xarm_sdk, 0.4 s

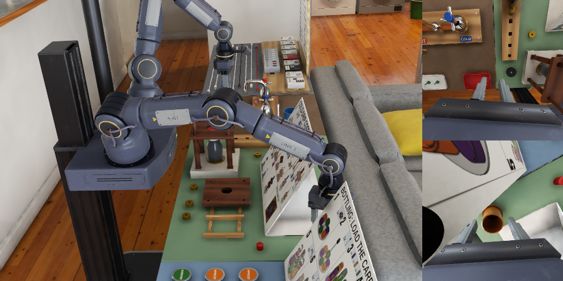R 661 -379 69, 0 0 -100, -92 39 0, 70. L 352 333 223, -1 0 -100, -14 -99 0, 27. Base. Camera 474 -1479 933, -10 88 -46, 99 7 -7
right.set_servo_cartesian([660.6, -379.0, 69.5, -179.9, 0.1, -112.9])
right.set_gripper_position(538)
left.set_servo_cartesian([352.1, 333.3, 222.6, 179.9, 0.3, -8.0])
left.set_gripper_position(209)
base.move(0.0, 0.0, 0.0)

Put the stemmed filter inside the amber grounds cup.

right.set_servo_cartesian([660.3, -378.9, 59.5, -179.8, 0.1, -112.9])
base.move(0.0, 0.2, 0.0)
